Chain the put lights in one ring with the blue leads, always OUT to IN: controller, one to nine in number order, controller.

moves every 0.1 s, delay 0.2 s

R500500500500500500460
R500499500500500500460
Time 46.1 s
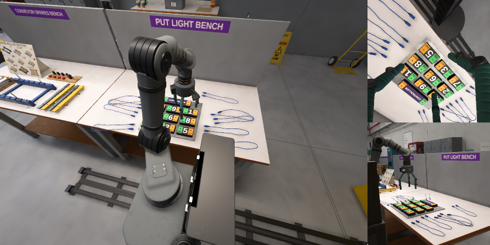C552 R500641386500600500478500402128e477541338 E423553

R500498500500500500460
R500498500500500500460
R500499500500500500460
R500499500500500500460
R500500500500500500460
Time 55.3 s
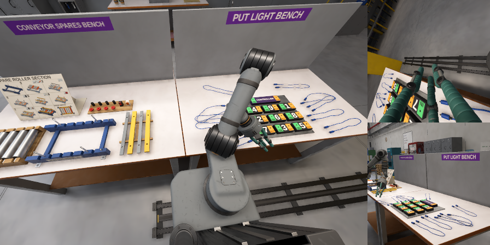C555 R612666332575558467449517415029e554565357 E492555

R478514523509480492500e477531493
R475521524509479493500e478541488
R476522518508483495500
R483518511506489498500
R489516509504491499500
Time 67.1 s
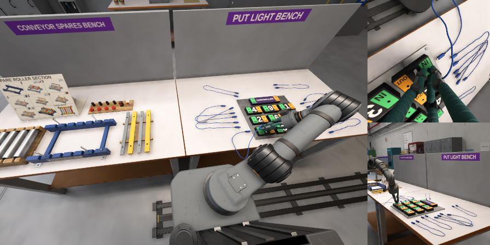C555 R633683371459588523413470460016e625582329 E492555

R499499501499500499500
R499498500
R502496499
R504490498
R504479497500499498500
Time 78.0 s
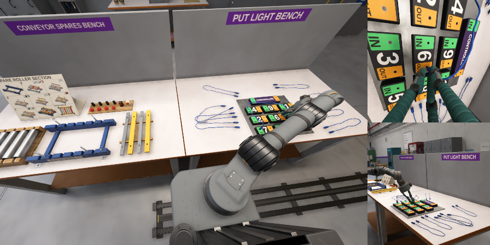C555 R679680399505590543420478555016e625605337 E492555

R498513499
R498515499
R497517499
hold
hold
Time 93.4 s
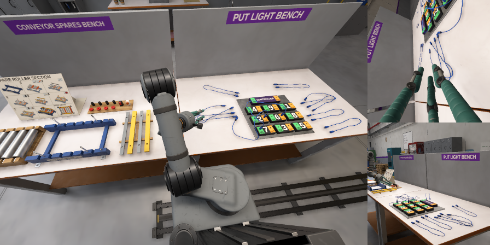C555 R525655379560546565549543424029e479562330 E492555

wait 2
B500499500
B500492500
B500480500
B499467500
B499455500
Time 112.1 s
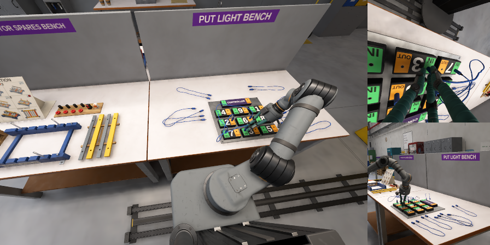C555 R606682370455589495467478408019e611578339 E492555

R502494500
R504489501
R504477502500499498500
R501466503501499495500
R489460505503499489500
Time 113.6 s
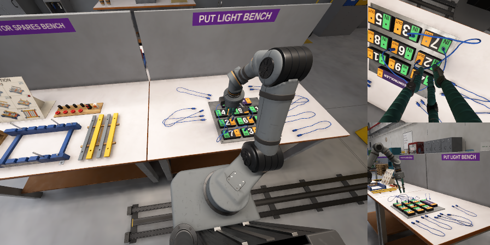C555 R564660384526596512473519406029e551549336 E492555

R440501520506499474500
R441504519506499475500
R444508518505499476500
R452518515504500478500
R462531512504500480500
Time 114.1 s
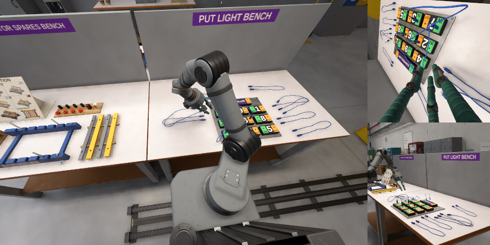C555 R532661394565572521488538408029e505567350 E492555

R473541509503500483500
R481546507502500486500
R488538505502499490500
R493526502501499494500
R498513501
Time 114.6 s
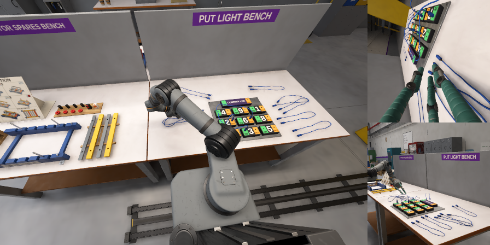C555 R514680400585546524502544410029e476602357 E492555

R501505501500500500500
hold
hold
hold
R509502502500502501500
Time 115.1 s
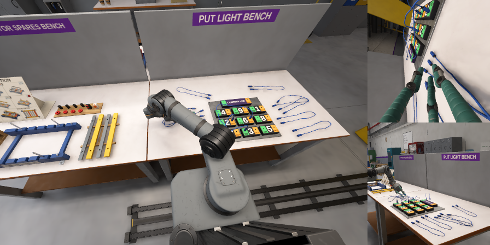C555 R512684401587542525504545411029e475607357 E492555

R520505505500505501500e516505510
R532509509500508501500
R536512510500508501500
R528512507500506501500
R517511504
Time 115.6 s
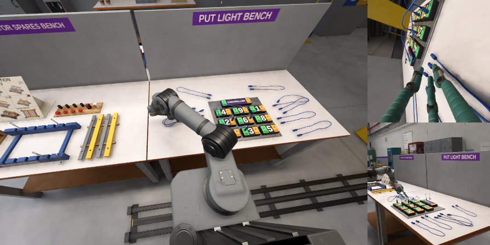C555 R522686403588544518496545411029e483609363 E492555

R508508502
R504506501500500500500
hold
hold
hold
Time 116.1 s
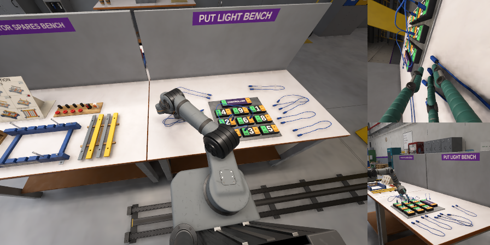C555 R529691405589544514492545411029e486612366 E492555

hold
hold
R501501502
R502502503
hold
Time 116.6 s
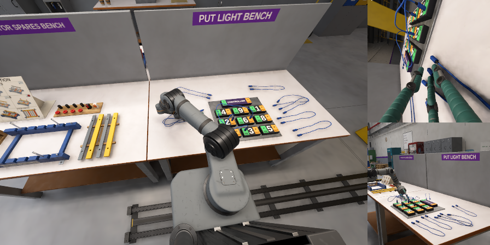C555 R529691405589544514492545411029e486612366 E492555

R502502503501499500477
R502503503
R502505503
hold
R502502502500500500500
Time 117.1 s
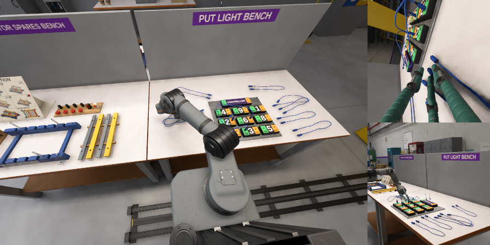C555 R530691405589544514492545411021e487613366 E492555

hold
R501502501
hold
hold
R501498501
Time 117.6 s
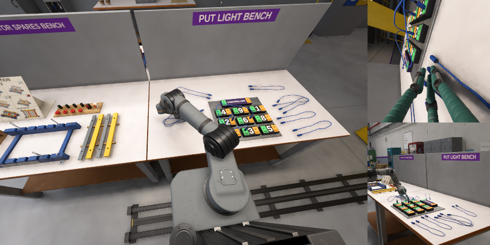C555 R530691406589544514492545411017e486613366 E492555

R501493501500500501500
R503480501500501505500
R506468501501502509500
R512457501501504514500
R515450501501506518500
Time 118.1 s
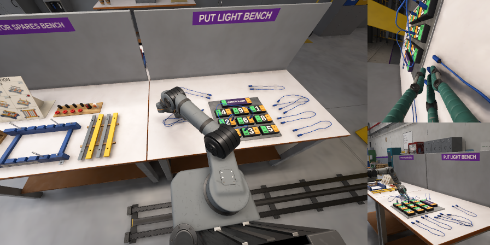C555 R531686406586548514490545411016e491601366 E492555

R518450502502507521500
R522457502502507522500
R527470503502507524500
R533483504502508526500
R537494505502508527500
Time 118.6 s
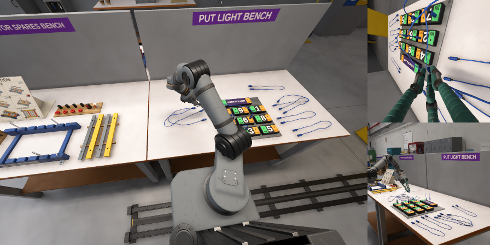C555 R540661407564576509465540415016e519567359 E492555

R538499505502508528500
R538501505503508529500e570490487
R539501505503508529500
R540500505503508529500
R539501507504508529500
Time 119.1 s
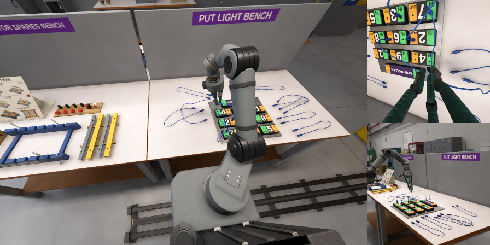C555 R560659409520598507437518424016e555559352 E492555

R536505506504507528500
R535510505504506526500
R529518505503506522500
R521525504502505517500
R512523503502503511500
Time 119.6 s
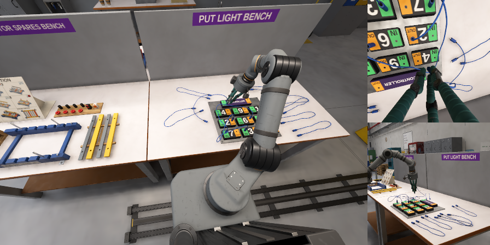C555 R580661412472595513426488434016e585568352 E492555

R506516501501502506500
R503508499
hold
R500501500500500500500
hold
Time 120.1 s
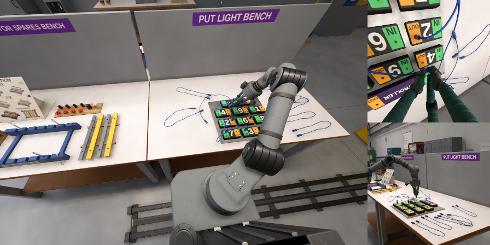C555 R585670413459590516426478437016e593576353 E492555

hold
hold
hold
R500505500
R500511500
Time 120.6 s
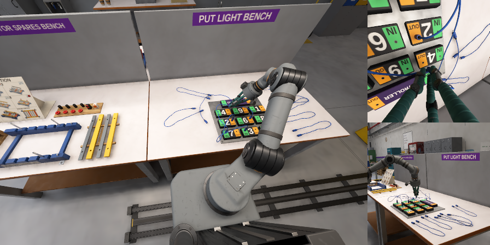C555 R585670413459590516426478437016e593576353 E492555

R501516501
R501516501
R500512500
R500507500
hold
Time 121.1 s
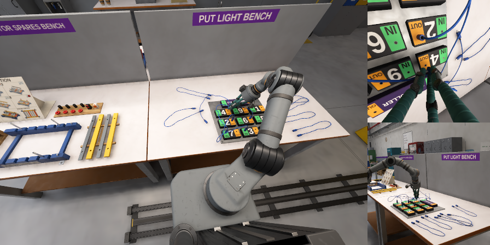C555 R585677413459590516426478437016e594580355 E492555

R500501500
hold
hold
hold
hold
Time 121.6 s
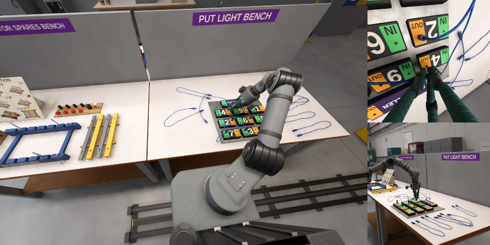C555 R585678413459590516426478437016e594581356 E492555

R501501500
R501502500
R501504500
R501505500
R500508500
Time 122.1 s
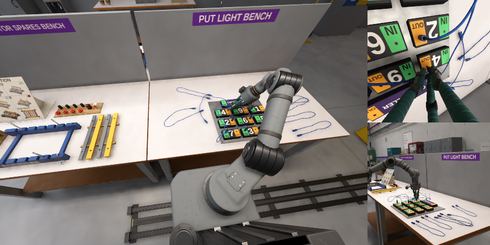C555 R586679413459590516426478437016e594581356 E492555

R500511499
R500512499
R500513499
hold
hold
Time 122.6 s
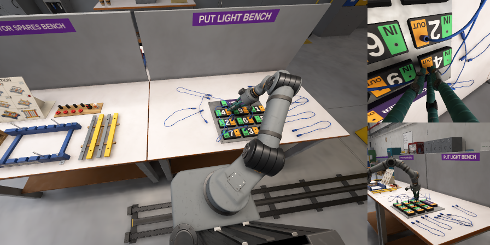C555 R586682413458589518426478437017e595583357 E492555

hold
R500505500498499498512
R501501500
R500500500499500499500
R500497499
R502494498
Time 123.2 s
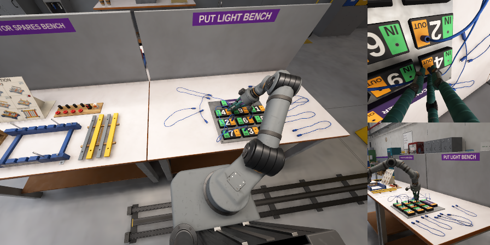C555 R586682412459590516426478437025e595583356 E492555

R503489499
R503479498499500498500
R501468496499500496500
R493461495498499491500
R483460496496498485500
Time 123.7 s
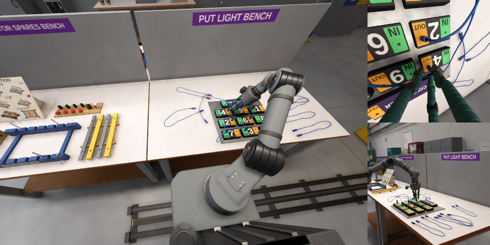C555 R587675411461591516425479437029e593576353 E492555

R470471495494498479500
R463483494493498475500
R458493493492497473500e437484507
R457499493491497471500e434495513
R456501493491497470500
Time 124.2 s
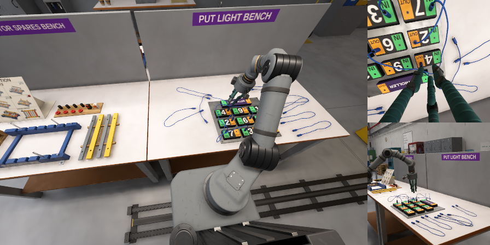C555 R574659409493599508424500436029e567559351 E492555

R455501494491497470500
R455501494491498470500
R455502494491498471500
R457505494491498472500
R459509493490498473500
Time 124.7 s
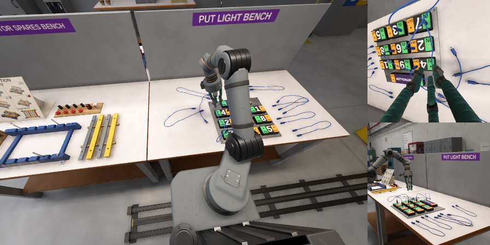C555 R553659405540591494433525430029e536563360 E492555

R463520493491498476500
R467532494493499480500
R474541495494499483500
R479542496495499487500
R486533496497499492500
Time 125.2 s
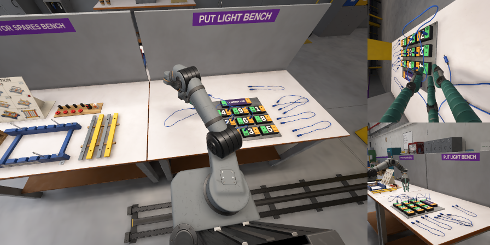C555 R531670402577561482451540423029e495598372 E492555

R492521497499499495500
R497510500
hold
hold
hold
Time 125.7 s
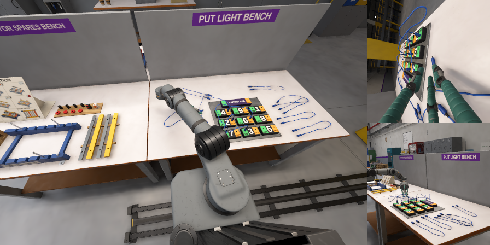C555 R525682400584550480456543421029e487615371 E492555

hold
R502493496498502501500
R505485490496504503500
R509472482492507507500
R513461475489509509500
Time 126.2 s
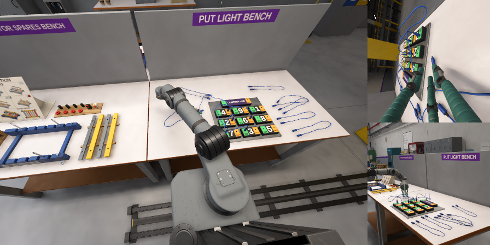C555 R526680399583551478454541421029e489610371 E492555

R515456470487512511500
R513458466486514513500
R509469463486515515500
R505481461487517517500
R501490459487519518500
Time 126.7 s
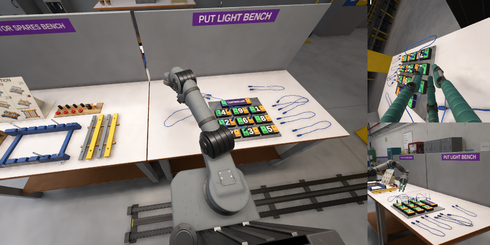C555 R532660385565559452434513426029e504585373 E492555

R498496459487519519500
R493499461489520520500
R489499466492521521500e544487498
R485499472495521521500
R481500477497522521500
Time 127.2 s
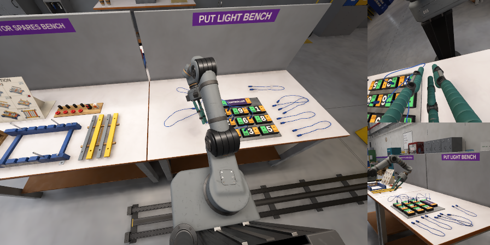C555 R531656363522562425416473453029e525575372 E492555

R478500481499523520500
R477500485501523520500
R479500492503524519500
R480501499504525517500
R480501505506525516500
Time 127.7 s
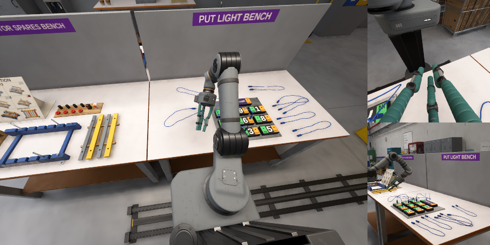C555 R520656352468558425421440487029e544568369 E492555

R481501509507525515500
R486501512508526513500
R491501516509527511500
R496501520509527509500
R501502523510527507500
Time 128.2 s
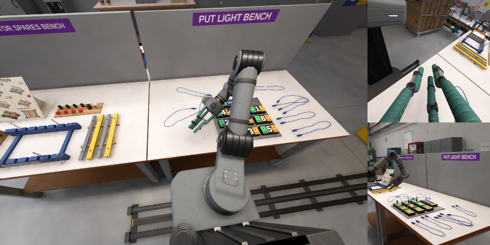C555 R511657356425551457440421512029e561565364 E492555

R505502525510528506500
R509501525509528504500
R517501523508528502500
R522501521507527501500
R520501515505521500500e523505481
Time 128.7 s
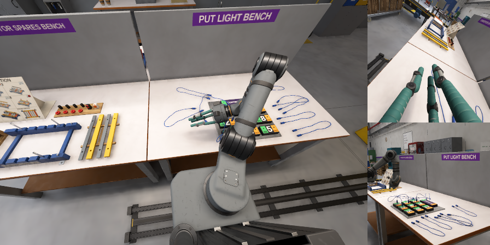C555 R513658368411544510459412523029e578567358 E492555

R515501510503514499500e510501480
R510501507502510499500e504502481
R511501507502509499500e502501483
R512501507502510499500e503503484
R517505507502513499500e507507480
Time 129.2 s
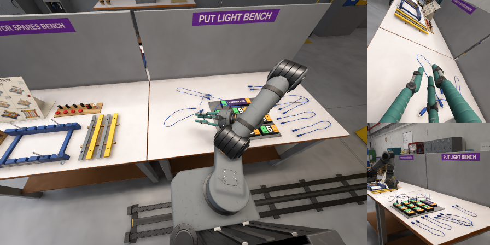C555 R522658375419542541467410528029e586569348 E492555

R524513508503519499500e513515472
R531524506502522498500e515526466
R534534502501522497500e514534463
R534540498500521496500
R533540497499519496500
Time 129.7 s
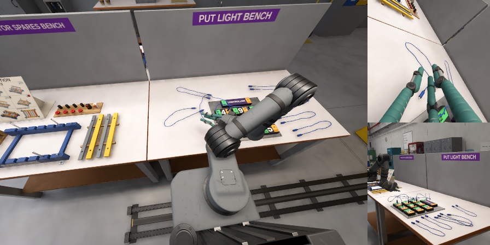C555 R534666378437541566475409533029e593580332 E492555

R528534498499516497500
R519524498499511498500
R511514499499506498500
R505506500499503499500e477494496
hold
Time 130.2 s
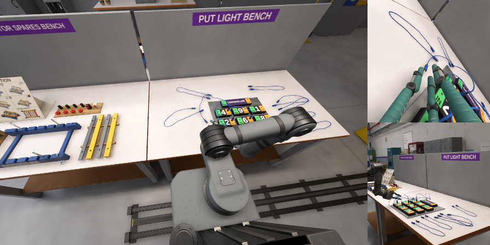C555 R547682377459543581482410538029e598596321 E492555

hold
hold
hold
hold
hold
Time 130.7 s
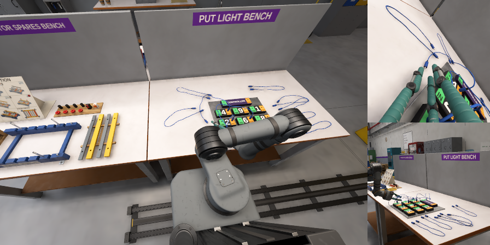C555 R549684377462544581482410540029e592594320 E492555

hold
hold
R496503507
R491506516
R486510524
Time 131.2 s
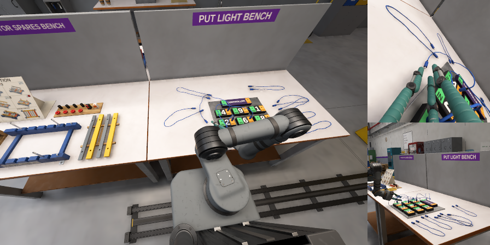C555 R549684377462544581482410540029e592595321 E492555

R484513527500501499500
R488514521
R493512513
R498508507
R499505503
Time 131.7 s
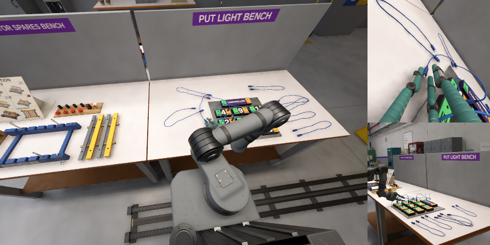C555 R542690389462544582481410540029e583601335 E492555

hold
hold
hold
R499503500499500501478
R500503500
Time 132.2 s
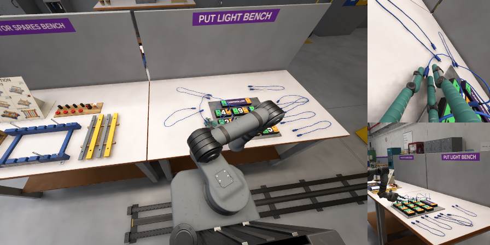C555 R542691390463544582481410540029e582602336 E492555

hold
hold
hold
R500501500
R500501500
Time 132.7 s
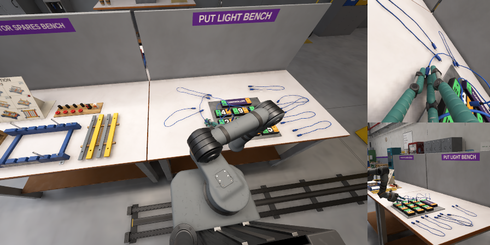C555 R542692390463544582482410540017e582602337 E492555

hold
hold
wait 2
R500497500
R501492500
R504480499498500499500
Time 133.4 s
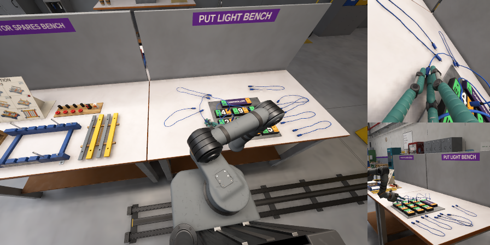C555 R542692390463545582482410541016e582602337 E492555

R507468499494500498500
R511457499490499496500
R515452498487499494500
R520453497485500494500e451420487
R525457496483500494500e445433482
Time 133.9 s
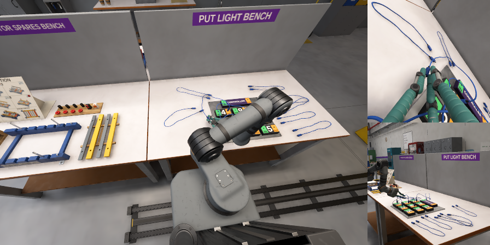C555 R546676389465555576477417551016e573571336 E492555

R536470495481500492500e460453488
R548484494479500490500
R558494493477500490500
R562499492477500490500
R562500492477501489500
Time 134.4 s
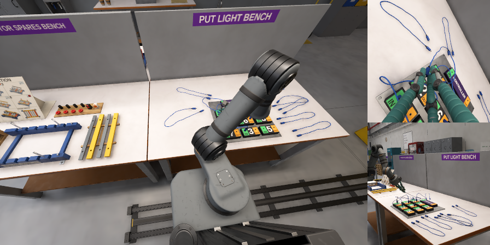C555 R565660387476583551467444576016e557548332 E492555

R560500491477501489500
R560501491477501489500
R561501491476501489500
R561501491476501488500
R560502491476501488500
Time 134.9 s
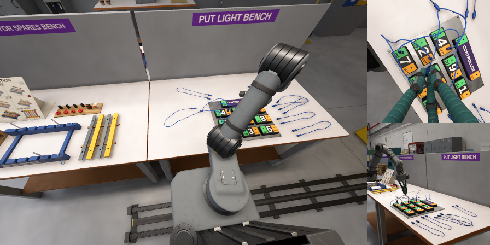C555 R598660382493599511460487591016e570553342 E492555

R556505491477501489500
R552509492479500490500
R542518493483500492500
R530525495487500494500
R517524497492500496500
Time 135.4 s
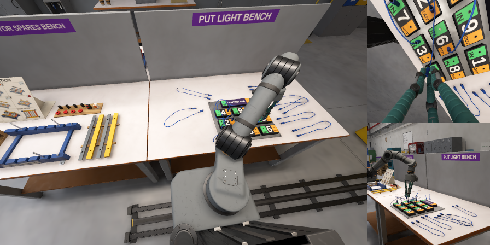C555 R626661378510596473463529588016e583569356 E492555

R508518499496499498500
R502509499
hold
hold
R500500500
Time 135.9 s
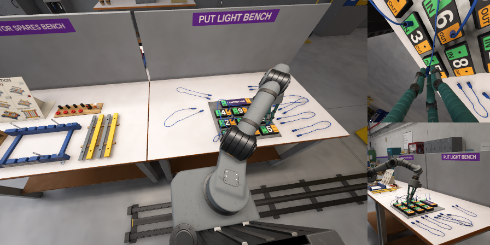C555 R635671377516590460465543583016e589584362 E492555

hold
hold
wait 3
R500501500
R500506501500500497500
R499511501500500495500
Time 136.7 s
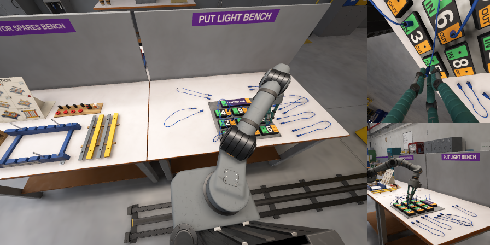C555 R635671377516590460465543583016e589584362 E492555

R498515501500500494500
R499517501501500495500
R500514501501500497500
R500509500
hold
